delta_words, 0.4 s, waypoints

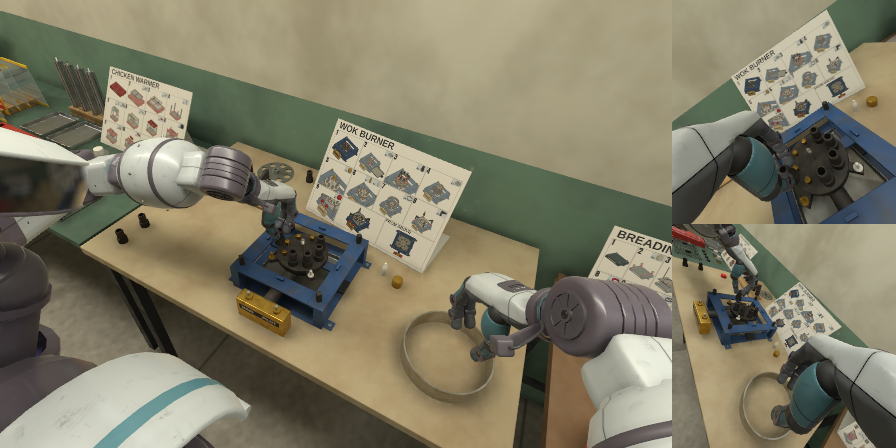R 258 528 319, 0 100 -1, -14 1 99, 36, tips 21 30 153, 33 87 155, 9 86 154. L -99 616 642, 1 100 1, -50 1 -87, 9, tips 22 -42 153, 34 -71 154, 9 -72 155. Base. Camera 768, 4 68 74, 100 -6 0

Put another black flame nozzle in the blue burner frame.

R left 1 tipaway 0 open 1t500500500i500500500m500500500 L right 15 down 8 near 14 ccw 2 close 9t500487496i499505498m500508497 B500500500
